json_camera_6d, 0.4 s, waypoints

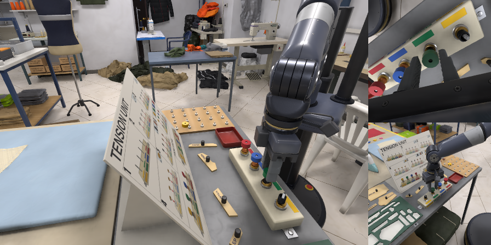R 202 114 481, 2 87 50, -11 50 -86, 32. Base. Camera 419, -2 -87 -50
{"arm": {"position": [0.202, 0.114, 0.481], "rotation": [0.994, 0.039, -0.101, -0.108, 0.497, -0.861], "gripper": 0.032}, "base": [0.000, 0.000, 0.000]}

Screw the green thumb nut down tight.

{"arm": {"position": [0.202, 0.114, 0.481], "rotation": [0.790, -0.320, 0.524, 0.613, 0.386, -0.689], "gripper": 0.032}, "base": [0.000, 0.000, 0.000]}
